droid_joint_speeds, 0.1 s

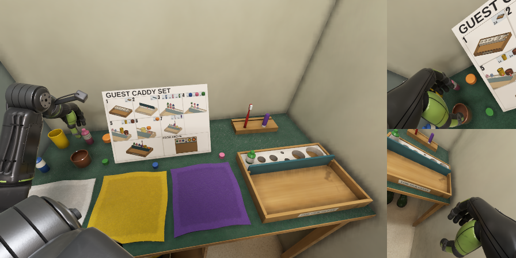R joints 2 54 24 125 64 -93 5, 385 -380 196, 0 -2 -100, 97 24 -1, 42, tips 15 18 124, 21 75 125, 4 75 125, -12 76 122, -28 78 109. L joints -13 49 56 110 38 -98 20, 294 630 190, 1 0 -100, -68 -73 0, 54, tips 15 -13 125, 21 -81 125, 4 -81 125, -12 -82 122, -27 -84 109. Torso joints 434. Base. Head 30 42. Camera 93 42 609, 64 37 -67, 50 -87 0

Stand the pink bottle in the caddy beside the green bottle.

[0.00, 0.00, 0.00, 0.00, 0.00, 0.00, 0.00, 0.56, 0.000, 0.000, 0.000, 0.000, 0.000, 0.000, 0.000, 0.000, 0.000, 0.000, 0.000, 0.000, 0.000, 0.000, 0.000, 0.04, 0.05, -0.05, -0.18, -0.01, 0.10, -0.05, 0.46, -0.001, -0.023, 0.000, 0.000, 0.012, 0.000, 0.000, 0.000, 0.000, 0.000, 0.018, 0.000, 0.000, 0.020, 0.000, 0.000, 0.000, 0.000, 0.00, 0.00, 0.00]
